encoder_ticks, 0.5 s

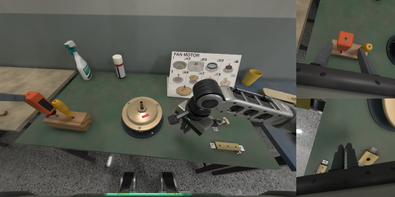R joints 55 47 -69 135 69 -103 136, 295 -153 105, 0 -1 -100, 82 57 0, 8. L joints 93 119 -83 128 -88 60 3, 337 452 256, 62 -7 -78, -11 -99 0, 58. Torso joints 386. Base. Head 0 49. Camera 118 0 496, 66 0 -75, 0 -100 0
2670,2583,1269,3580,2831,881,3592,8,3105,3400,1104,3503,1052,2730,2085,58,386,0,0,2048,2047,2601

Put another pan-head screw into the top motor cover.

2842,2324,1105,3442,2881,921,3512,0,3105,3401,1103,3502,1053,2729,2084,58,386,0,0,2048,2048,2599
